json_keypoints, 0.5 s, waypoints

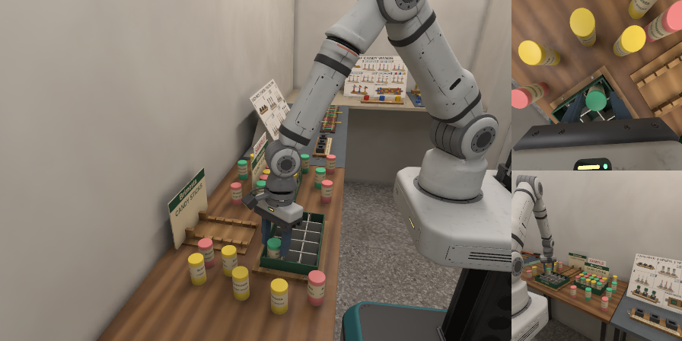R 509 219 67, 7 9 -99, 80 -60 0, 50. Base. Camera 441 801 569, 16 -88 -45, -99 -16 -4
{"arm": {"points": [500.3, 207.7, 186.6, 480.7, 239.9, 67.5, 536.8, 198.1, 67.5]}, "base": [0.0, 0.0, 0.000]}

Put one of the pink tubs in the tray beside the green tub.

{"arm": {"points": [470.4, 239.9, 233.9, 450.4, 270.6, 114.4, 503.1, 224.6, 114.2]}, "base": [0.2, 0.0, 0.000]}
